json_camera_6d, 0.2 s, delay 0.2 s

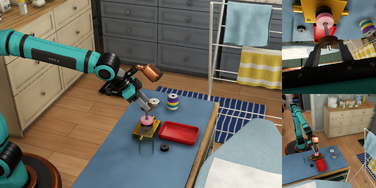R 21 40 1420, 65 63 42, -4 -53 85, 45. Camera 937, -1 -85 -53
{"arm": {"position": [0.021, 0.040, 1.420], "rotation": [-0.760, 0.565, 0.322, -0.035, -0.530, 0.847], "gripper": 0.045}}

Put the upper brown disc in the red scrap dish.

{"arm": {"position": [0.039, 0.012, 1.397], "rotation": [-0.757, 0.586, 0.291, -0.081, -0.526, 0.847], "gripper": 0.035}}
